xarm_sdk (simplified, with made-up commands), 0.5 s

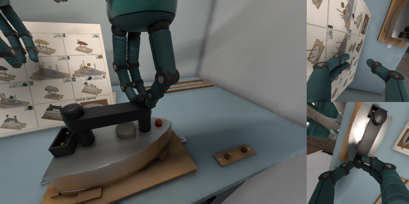R 344 -17 148, -1 0 -100, 83 56 -1, 16, tips 0 -17 145, 12 16 146, -12 17 147. L 476 242 192, 0 0 -100, -93 -36 -1, 40, tips 0 30 146, 12 -27 146, -12 -28 147. Base. Head -8 32. Camera 196 -12 226, 84 -12 -53, -14 -99 0
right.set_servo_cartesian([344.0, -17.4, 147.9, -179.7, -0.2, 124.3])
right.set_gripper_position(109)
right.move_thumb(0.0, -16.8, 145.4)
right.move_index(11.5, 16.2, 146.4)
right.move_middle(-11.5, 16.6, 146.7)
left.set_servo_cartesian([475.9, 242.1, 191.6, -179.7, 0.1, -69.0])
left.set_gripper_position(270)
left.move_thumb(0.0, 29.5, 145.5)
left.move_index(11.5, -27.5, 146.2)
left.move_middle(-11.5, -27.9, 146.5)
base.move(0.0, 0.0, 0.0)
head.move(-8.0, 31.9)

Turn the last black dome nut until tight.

right.set_servo_cartesian([344.9, -16.4, 149.1, -179.7, -0.2, 61.3])
right.set_gripper_position(11)
right.move_thumb(0.0, -7.0, 142.4)
right.move_index(11.5, 9.1, 144.4)
right.move_middle(-11.5, 9.5, 144.5)
left.set_servo_cartesian([476.1, 241.9, 191.5, -179.7, 0.2, -69.0])
left.set_gripper_position(273)
left.move_thumb(0.0, 29.9, 145.4)
left.move_index(11.5, -27.6, 146.2)
left.move_middle(-11.5, -28.0, 146.5)
head.move(-8.1, 31.8)
